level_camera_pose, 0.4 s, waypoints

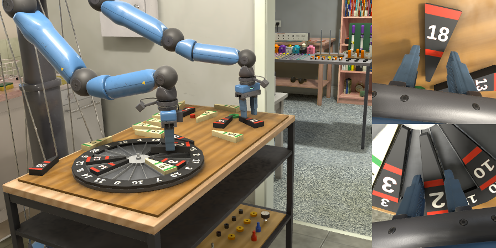R -76 497 1418, 0 100 0, -8 0 100, 32. L 234 514 1818, 4 100 -1, -84 2 -54, 42. Base. Camera 569, -1 29 96, 100 5 0
R481624605500600500492500600032 L558629704504600499416502446042 B500500500

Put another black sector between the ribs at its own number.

R481629605500600500492500600026 L559632704508600498416505447042
